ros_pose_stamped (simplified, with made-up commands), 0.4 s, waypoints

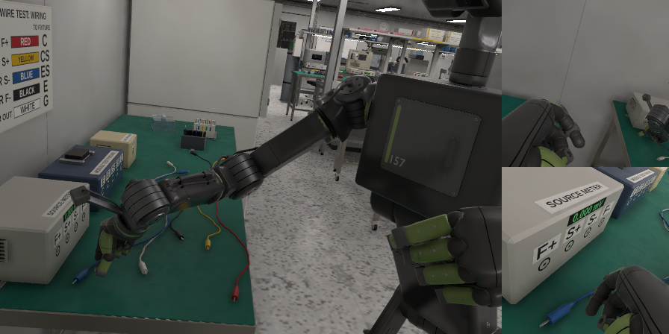R 581 -321 38, 30 -6 -95, -26 -97 -2, 17, tips 17 23 107, 18 66 108, 6 43 74, -10 40 67, -22 39 60. L 420 204 334, -11 -81 -58, -98 19 -8, 14, tips 17 -27 107, 18 -67 108, 6 -44 74, -10 -40 66, -21 -39 60. Base. Camera 779 401 512, -57 -76 -31, -82 56 13
right_pose: {position: {x: 0.5808, y: -0.3215, z: 0.0376}, orientation: {x: 0.980, y: -0.130, z: 0.153, w: 0.011}}
right_gripper: {position: 0.0165}
right_thumb: {thumb_x: 0.0168, thumb_y: 0.0232, thumb_z: 0.1067}
right_index: {index_x: 0.0177, index_y: 0.0659, index_z: 0.1077}
right_middle: {middle_x: 0.0059, middle_y: 0.0435, middle_z: 0.0742}
right_ring: {ring_x: -0.0102, ring_y: 0.0404, ring_z: 0.0667}
right_little: {little_x: -0.0216, little_y: 0.0391, little_z: 0.0598}
left_pose: {position: {x: 0.4198, y: 0.2041, z: 0.3345}, orientation: {x: 0.550, y: -0.699, z: 0.318, w: 0.330}}
left_gripper: {position: 0.0138}
left_thumb: {thumb_x: 0.0173, thumb_y: -0.0267, thumb_z: 0.1067}
left_index: {index_x: 0.0177, index_y: -0.0674, index_z: 0.1076}
left_middle: {middle_x: 0.0062, middle_y: -0.0435, middle_z: 0.0739}
left_ring: {ring_x: -0.0099, ring_y: -0.0403, ring_z: 0.0659}
left_little: {little_x: -0.0214, little_y: -0.0392, little_z: 0.0599}
base: {forward: 0.0000, left: 0.0000, turn_left: 0.000}

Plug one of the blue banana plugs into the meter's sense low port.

right_pose: {position: {x: 0.5808, y: -0.3216, z: 0.0375}, orientation: {x: 0.980, y: -0.129, z: 0.154, w: 0.011}}
right_gripper: {position: 0.0069}
right_thumb: {thumb_x: 0.0170, thumb_y: 0.0289, thumb_z: 0.1067}
right_index: {index_x: 0.0180, index_y: 0.0580, index_z: 0.1078}
right_middle: {middle_x: 0.0059, middle_y: 0.0436, middle_z: 0.0742}
right_ring: {ring_x: -0.0102, ring_y: 0.0404, ring_z: 0.0664}
right_little: {little_x: -0.0208, little_y: 0.0387, little_z: 0.0595}
left_pose: {position: {x: 0.4202, y: 0.2041, z: 0.3342}, orientation: {x: 0.555, y: -0.695, z: 0.320, w: 0.327}}
left_gripper: {position: 0.0139}
left_thumb: {thumb_x: 0.0173, thumb_y: -0.0266, thumb_z: 0.1067}
left_index: {index_x: 0.0177, index_y: -0.0675, index_z: 0.1077}
left_middle: {middle_x: 0.0059, middle_y: -0.0437, middle_z: 0.0742}
left_ring: {ring_x: -0.0100, ring_y: -0.0399, ring_z: 0.0659}
left_little: {little_x: -0.0210, little_y: -0.0392, little_z: 0.0608}
base: {forward: 0.0001, left: 0.0003, turn_left: 0.000}
